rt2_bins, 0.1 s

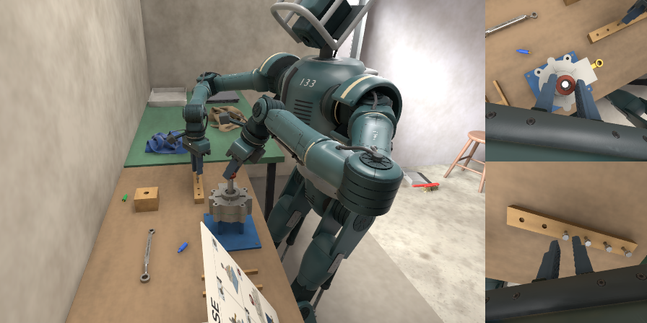R 379 -190 77, -1 0 -100, 30 -95 0, 20. L 351 85 202, 30 -37 -88, -77 -64 0, 29. Base. Camera 606 782 598, -34 -83 -44, -93 37 2

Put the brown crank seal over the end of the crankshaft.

0 128 128 128 128 128 128 209 128 128 123 128 128 128 254 128 128 128
